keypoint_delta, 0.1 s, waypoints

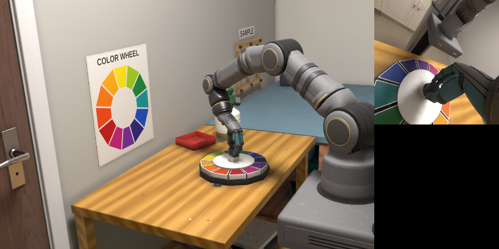R 121 478 1297, 0 100 0, 36 0 -93, 24, tips 12 19 105, 18 55 105, 4 56 106. Base. Camera 552, -2 29 96, 100 6 0

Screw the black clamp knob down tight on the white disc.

R501504500504500486493501514t500515497i499491498m500492497 B500501500
